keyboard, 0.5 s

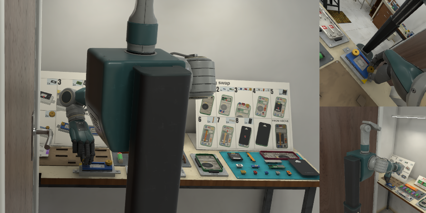R -198 724 1656, 2 100 -3, 47 -4 -88, 15, tips 12 31 124, 24 62 125, 6 59 124, -10 40 63, -21 39 57. Base. Camera 768, 3 29 96, 100 -9 0

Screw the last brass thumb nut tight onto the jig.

> d2 s1 e59 x15 thumb 1 -11 7 index 1 7 3 middle 0 6 4 ring 0 0 -5 little 0 1 -4
